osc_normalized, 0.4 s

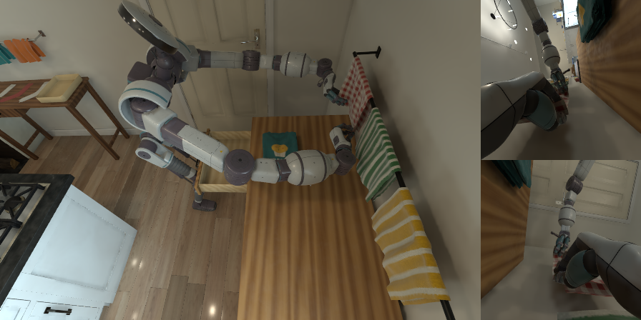R 993 -116 977, 71 62 -34, -56 78 27, 0, tips 20 48 154, 31 62 155, 6 61 155. L 1001 115 977, 72 -61 -32, 55 79 -26, 4, tips 21 -48 152, 30 -71 154, 6 -73 154. Base. Camera 625 -931 1886, -15 57 -81, 99 9 -12

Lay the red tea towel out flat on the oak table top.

[0.000, 0.000, 0.000, 0.000, 0.000, 0.000, 1.00, 0.000, 0.000, 0.000, 0.000, 0.000, 0.000, 0.000, 0.000, 0.000, -0.004, -0.007, -0.014, 0.000, 0.000, 0.000, 0.54, -0.002, 0.037, 0.001, -0.002, -0.034, 0.004, 0.000, -0.033, 0.005, 0.000, 0.000, 0.000]
